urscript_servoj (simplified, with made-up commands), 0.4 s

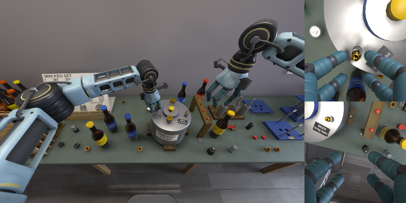R joints 112 61 -91 107 -74 104 -57, 436 -261 1072, 0 0 -100, 27 -96 -1, 36, tips 19 -27 133, 19 26 133, -19 25 133, -19 -25 133. L joints 89 17 -87 84 -95 85 -87, 513 -5 948, 12 -10 -99, -90 -43 -6, 22, tips 19 20 131, 19 -19 131, -19 -19 131, -19 19 131. Torso joints 666. Base. Head 0 45. Camera 135 -1 1368, 70 0 -71, 0 -100 0
right: servoj([1.9470, 1.0598, -1.5814, 1.8690, -1.2936, 1.8148, -0.9962])
right: rq_move(173)
right: set_thumb([0.019, -0.027, 0.133])
right: set_index([0.019, 0.026, 0.133])
right: set_middle([-0.019, 0.025, 0.133])
right: set_ring([-0.019, -0.025, 0.133])
left: servoj([1.5557, 0.2915, -1.5111, 1.4669, -1.6630, 1.4802, -1.5220])
left: rq_move(204)
left: set_thumb([0.019, 0.020, 0.131])
left: set_index([0.019, -0.019, 0.131])
left: set_middle([-0.019, -0.019, 0.131])
left: set_ring([-0.019, 0.019, 0.131])
set_torso([0.666])
set_base([0.000, 0.000, 0.0000])
set_head([-0.0010, 0.7861])

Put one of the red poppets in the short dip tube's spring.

right: rq_move(0)
right: set_thumb([0.019, -0.066, 0.131])
right: set_index([0.019, 0.066, 0.131])
right: set_middle([-0.019, 0.066, 0.131])
right: set_ring([-0.019, -0.066, 0.131])
left: set_thumb([0.019, 0.019, 0.131])
left: set_middle([-0.019, -0.018, 0.131])
